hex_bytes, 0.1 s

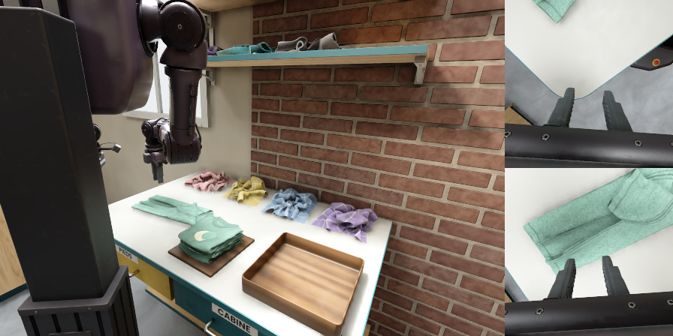R -386 388 995, 0 100 0, 68 0 -73, 34. L -587 388 909, 0 100 0, 22 0 -98, 37. Base. Camera 530, 0 32 95, 100 -1 0

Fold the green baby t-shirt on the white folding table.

807802802800800800B058077FE800800800800AA47E676789F
